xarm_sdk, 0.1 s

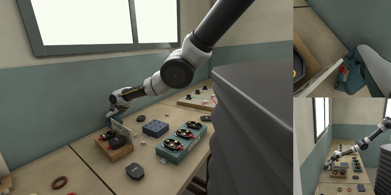R 549 -467 0, 0 0 -100, 98 -21 0, 14, tips 17 26 106, 17 68 108, 6 44 74, -10 40 66, -21 39 59. Base. Camera 186 134 375, 26 -92 -30, -97 -24 -9
arm.set_servo_cartesian([549.2, -466.5, -0.1, 179.9, 0.0, 77.9])
arm.set_gripper_position(128)
arm.move_thumb(17.5, 26.1, 106.2)
arm.move_index(17.1, 67.7, 108.0)
arm.move_middle(6.3, 43.6, 74.5)
arm.move_ring(-9.8, 40.1, 66.0)
arm.move_little(-21.3, 39.2, 59.5)
base.move(0.0, 0.0, 0.0)

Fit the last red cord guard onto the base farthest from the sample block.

arm.set_servo_cartesian([547.9, -466.3, -0.1, 179.9, 0.0, 77.9])
arm.set_gripper_position(129)
arm.move_thumb(17.4, 25.9, 106.3)
arm.move_index(17.7, 67.9, 107.2)
arm.move_middle(6.3, 43.6, 73.9)
arm.move_little(-21.2, 38.5, 59.5)
